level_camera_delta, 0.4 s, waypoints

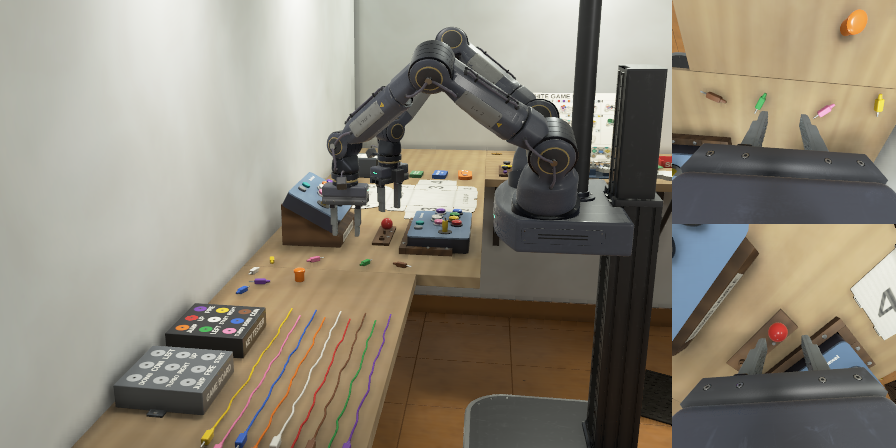R 147 565 2141, 1 100 0, 77 -1 64, 50. L 17 550 1842, 0 100 0, -98 0 20, 46. Base. Camera 640, 0 28 96, 100 2 0

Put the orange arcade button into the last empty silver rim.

R493504493500492501500 L383528385500500500500 B500500500
